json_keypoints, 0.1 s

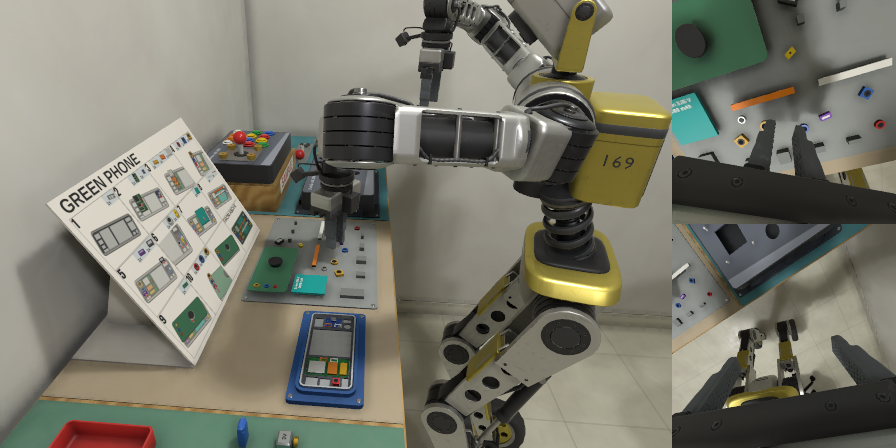R 299 -165 272, 0 0 -100, 0 -100 0, 110. L 403 165 41, 0 0 -100, -21 -98 0, 22. Base. Camera 118 894 496, 32 -82 -47, -93 -37 2
{"right": {"points": [298.9, -165.3, 391.5, 299.0, -100.3, 271.5, 298.9, -230.3, 271.5]}, "left": {"points": [403.0, 164.9, 161.0, 398.8, 144.9, 40.9, 407.6, 186.0, 41.1]}, "base": [0.0, 0.0, 0.000]}

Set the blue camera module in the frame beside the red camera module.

{"left": {"points": [422.9, 117.5, 161.0, 417.4, 96.7, 41.1, 429.2, 137.1, 40.9]}, "base": [0.2, 0.0, 0.000]}
